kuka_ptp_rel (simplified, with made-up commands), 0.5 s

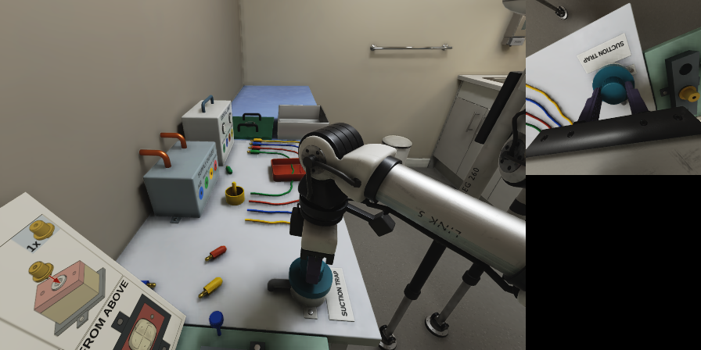R joints -58 92 82 121 84 96 144, 653 -19 78, 0 0 -100, 47 89 0, 42. Torso joints 583. Camera 805 233 438, -20 -83 -52, -97 24 -1

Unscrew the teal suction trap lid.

PTP_REL {A1 0.14, A2 3.08, A3 1.38, A4 -0.35, A5 -2.07, A6 -2.63, A7 -56.93}
GRIP(28.0)
